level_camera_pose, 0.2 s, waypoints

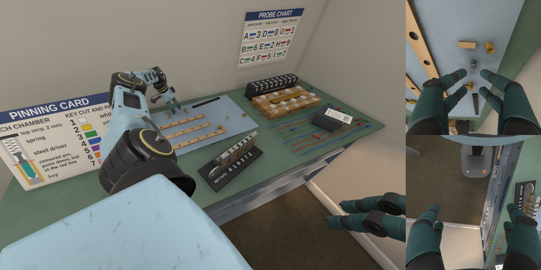R 220 212 -1, 0 100 0, -51 0 86, 112, tips 19 -66 131, 19 66 131, -19 66 131, -19 -66 131. L -162 524 707, 30 94 15, -45 1 89, 22, tips 18 19 131, 19 -19 131, -19 -19 131, -19 19 131. Base. Head 59 47. Camera 577, 0 73 68, 100 0 0
R555553250500600500449500586112t500500500i500500500m500500500r500500500 L460631427530594515455501589022t500500500i500500500m500500500r500500500 B500500500 E500500

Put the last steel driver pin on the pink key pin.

L460635427530594515455500589022t500501500
